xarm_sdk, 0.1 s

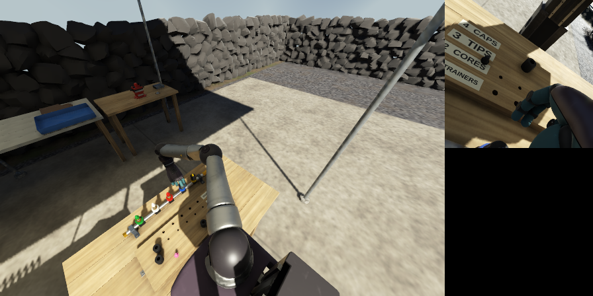R 553 -114 107, 0 -1 -100, -99 15 0, 48, tips 15 15 124, 24 78 126, 6 79 125, -10 40 65, -22 39 59. Base. Camera 2 93 887, 51 -53 -68, -72 -69 0
arm.set_servo_cartesian([553.3, -113.7, 106.6, 180.0, -0.7, -98.6])
arm.set_gripper_position(429)
arm.move_thumb(14.7, 14.8, 124.2)
arm.move_index(23.8, 78.1, 125.6)
arm.move_middle(6.4, 78.5, 125.0)
arm.move_ring(-10.2, 40.4, 65.2)
arm.move_little(-21.9, 39.3, 58.5)
base.move(0.0, 0.0, 0.0)

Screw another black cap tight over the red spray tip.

arm.set_servo_cartesian([523.0, -108.8, 115.6, 179.3, -0.5, -63.0])
arm.set_gripper_position(427)
arm.move_thumb(14.7, 14.3, 124.2)
arm.move_index(24.3, 78.0, 125.6)
arm.move_middle(6.5, 79.0, 125.6)
arm.move_ring(-10.2, 40.4, 65.7)
arm.move_little(-21.6, 39.6, 59.1)
base.move(-0.1, 0.0, 0.0)
